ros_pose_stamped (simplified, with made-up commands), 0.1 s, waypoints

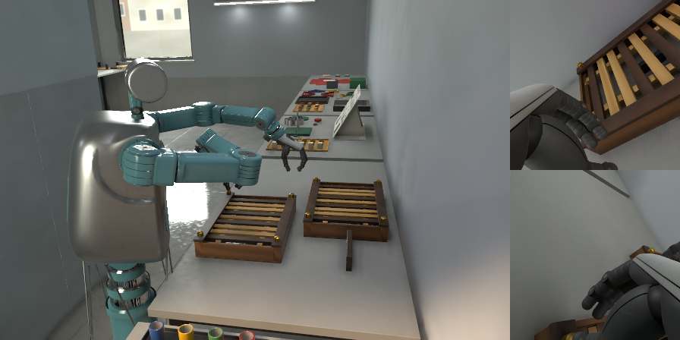R 421 122 90, -3 0 -100, 96 28 -3, 26, tips 15 27 124, 24 67 126, 6 67 125. L 660 98 138, 1 1 -100, -97 26 0, 27, tips 15 -26 124, 24 -68 125, 6 -68 125. Base. Camera 49 -1386 686, 28 90 -33, 95 -30 -4
right_pose: {position: {x: 0.4209, y: 0.1222, z: 0.0900}, orientation: {x: -0.601, y: -0.799, z: 0.010, w: 0.012}}
right_gripper: {position: 0.0257}
right_thumb: {thumb_x: 0.0150, thumb_y: 0.0265, thumb_z: 0.1242}
right_index: {index_x: 0.0241, index_y: 0.0672, index_z: 0.1256}
right_middle: {middle_x: 0.0062, middle_y: 0.0671, middle_z: 0.1252}
left_pose: {position: {x: 0.6597, y: 0.0975, z: 0.1385}, orientation: {x: -0.610, y: 0.792, z: 0.001, w: 0.005}}
left_gripper: {position: 0.0266}
left_thumb: {thumb_x: 0.0147, thumb_y: -0.0260, thumb_z: 0.1243}
left_index: {index_x: 0.0239, index_y: -0.0675, index_z: 0.1255}
left_middle: {middle_x: 0.0064, middle_y: -0.0678, middle_z: 0.1252}
base: {forward: 0.0000, left: 0.0000, turn_left: 0.000}

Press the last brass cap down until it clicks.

right_pose: {position: {x: 0.4227, y: 0.1238, z: 0.0888}, orientation: {x: -0.604, y: -0.797, z: 0.003, w: 0.002}}
right_gripper: {position: 0.0263}
right_thumb: {thumb_x: 0.0160, thumb_y: 0.0265, thumb_z: 0.1242}
right_index: {index_x: 0.0240, index_y: 0.0669, index_z: 0.1256}
right_middle: {middle_x: 0.0062, middle_y: 0.0670, middle_z: 0.1251}
left_pose: {position: {x: 0.6606, y: 0.0979, z: 0.1394}, orientation: {x: -0.610, y: 0.792, z: 0.001, w: 0.005}}
left_gripper: {position: 0.0261}
left_thumb: {thumb_x: 0.0150, thumb_y: -0.0266, thumb_z: 0.1243}
left_index: {index_x: 0.0239, index_y: -0.0671, index_z: 0.1254}
left_middle: {middle_x: 0.0063, middle_y: -0.0671, middle_z: 0.1252}
base: {forward: 0.0000, left: 0.0002, turn_left: 0.000}
